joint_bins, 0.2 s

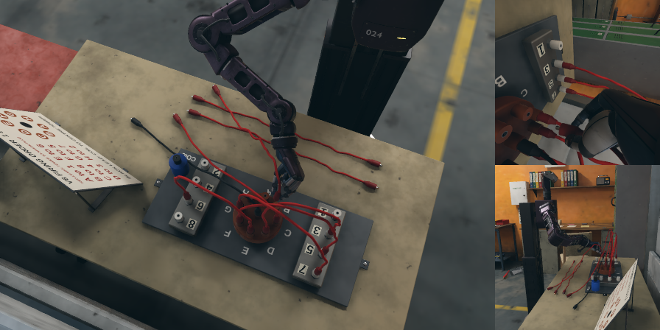R joints 25 59 -64 124 -13 -44 6, 466 -173 167, 75 -34 -57, 41 91 -1, 4, tips 12 27 104, 13 50 105, 6 38 52, -9 36 47, -18 35 42. Torso joints 791. Base. Camera 854 -160 1178, -40 -10 -91, -22 98 -1

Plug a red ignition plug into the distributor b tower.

128 128 128 128 128 128 128 0 128 128 128 128 128 128 128 128 128 128 128 128 128 128 128 128 128 128 128
